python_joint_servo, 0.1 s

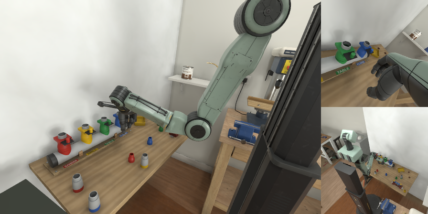R joints -13 9 99 -39 -103 76, 560 -16 163, 0 -1 -100, 27 -96 1, 44, tips 19 24 149, 31 88 150, 8 87 150, -13 48 80. Torso joints 799. Base. Camera 120 588 610, 35 -85 -38, -90 -41 10
arm.servo_j([-0.231, 0.162, 1.734, -0.680, -1.799, 1.331])
arm.gripper.move(0.044)
arm.move_thumb(0.019, 0.024, 0.149)
arm.move_index(0.031, 0.088, 0.150)
arm.move_middle(0.008, 0.087, 0.150)
arm.move_ring(-0.013, 0.048, 0.080)
torso.move(0.799)
base.move(0.000, 0.000, 0.000)

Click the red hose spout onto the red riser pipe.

arm.servo_j([-0.295, 0.054, 1.791, -0.658, -1.736, 1.335])
arm.move_thumb(0.019, 0.025, 0.148)
arm.move_middle(0.008, 0.087, 0.149)
arm.move_ring(-0.013, 0.049, 0.080)
